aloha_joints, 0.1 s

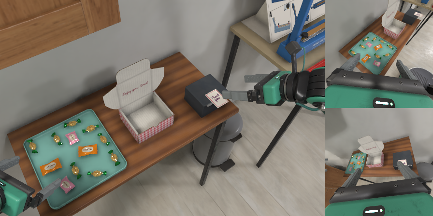R joints 43 56 -6 138 -112 88 49, 508 -273 1083, 78 34 -53, 22 -94 -27, 110. L joints 52 53 -23 112 -93 82 -18, 600 273 1025, 45 -59 -67, -85 -51 -12, 110. Torso joints 513. Base. Camera 216 163 1651, 49 -32 -81, -55 -84 0
[0.909, 0.930, -0.397, 1.954, -1.620, 1.435, -0.315, 1.00, 0.757, 0.981, -0.099, 2.408, -1.952, 1.540, 0.862, 1.00, 0.513, 0.000, 0.000, 0.000]

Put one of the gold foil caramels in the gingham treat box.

[0.913, 0.926, -0.402, 1.956, -1.624, 1.438, -0.310, 1.00, 0.747, 0.985, -0.090, 2.406, -1.948, 1.534, 0.856, 1.00, 0.513, 0.005, -0.038, 0.008]
